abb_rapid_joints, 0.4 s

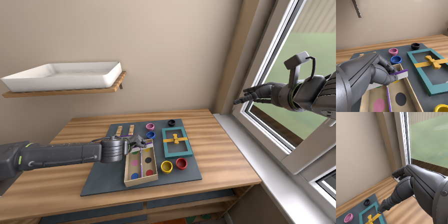R joints 35 106 -1 142 73 -65 129, 427 -290 385, 64 49 -59, 61 -79 0, 81, tips 13 -10 103, 18 89 104, 3 90 105, -11 90 102, -24 88 86. L joints 92 46 -110 123 31 -52 126, 508 56 98, 12 -54 -83, -98 -20 -1, 0, tips 13 -33 104, 21 -44 106, 5 -45 105, -9 -36 47, -18 -35 43. Torso joints 606. Base. Camera 140 -12 553, 81 -11 -58, -13 -99 0
T_ROB_R: MoveAbsJ [34.9,106.4,-0.7,141.6,73.3,-64.9,129.2], vmax, fine, tool0;
T_ROB_R: g_MoveTo 80.6;
T_ROB_R: Set_thumb [12.5,-10.3,103.3];
T_ROB_R: Set_index [17.8,89.0,104.3];
T_ROB_R: Set_middle [3.3,89.6,105.3];
T_ROB_R: Set_ring [-10.6,89.9,102.2];
T_ROB_R: Set_little [-23.7,87.8,85.8];
T_ROB_L: MoveAbsJ [92.0,45.5,-110.1,122.8,30.6,-52.1,125.8], vmax, fine, tool0;
T_ROB_L: g_MoveTo 0.0;
T_ROB_L: Set_thumb [12.9,-33.4,104.2];
T_ROB_L: Set_index [20.6,-43.7,106.0];
T_ROB_L: Set_middle [5.1,-45.3,105.1];
T_ROB_L: Set_ring [-8.7,-36.2,46.6];
T_ROB_L: Set_little [-18.2,-34.9,42.6];
Set_torso [606.0];
Set_base [0.0,0.0,0.0];

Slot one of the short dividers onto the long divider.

T_ROB_R: MoveAbsJ [34.9,106.3,-0.8,141.6,73.3,-64.9,129.2], vmax, fine, tool0;
T_ROB_L: MoveAbsJ [91.8,45.5,-111.9,122.3,29.1,-51.4,126.4], vmax, fine, tool0;
T_ROB_L: Set_thumb [15.2,-45.8,100.3];
T_ROB_L: Set_index [18.6,-37.1,103.6];
T_ROB_L: Set_middle [5.4,-40.8,102.0];
T_ROB_L: Set_ring [-9.0,-35.6,47.1];
T_ROB_L: Set_little [-17.9,-34.9,42.6];
